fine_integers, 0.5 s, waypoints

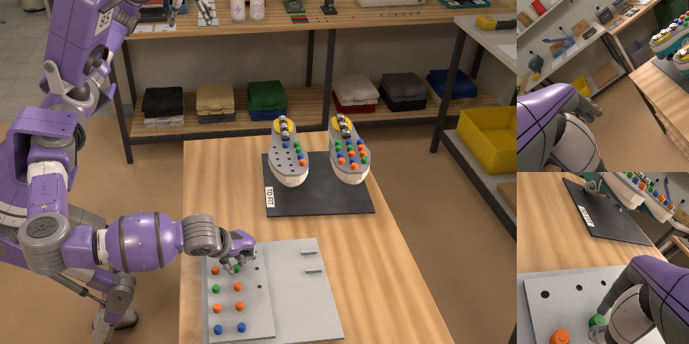R 508 -412 34, 2 2 -100, 75 67 3, 7, tips 15 30 124, 15 61 126, 6 43 74, -10 41 66. L 421 330 358, 0 0 -100, -100 0 0, 96, tips 15 12 123, 21 -106 124, 4 -106 125, -13 -107 122. Base. Camera 494 -1205 911, 7 79 -60, 100 -10 -1
50822,-41186,3432,12789,28565,488,697,1502,3036,12446,1539,6134,12562,649,4331,7394,-994,4058,6589,42147,33042,35803,22213,-22208,6,9600,1506,1202,12308,2107,-10568,12423,399,-10623,12529,-1252,-10688,12155,0,0,0

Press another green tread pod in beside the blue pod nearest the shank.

50883,-41048,5360,12790,28564,486,0,1606,4356,12035,1755,4905,12151,656,4348,6843,-993,4063,6141,42148,33041,35800,22213,-22207,6,9600,1506,1202,12308,2107,-10568,12423,399,-10623,12529,-1252,-10688,12155,3,6,2
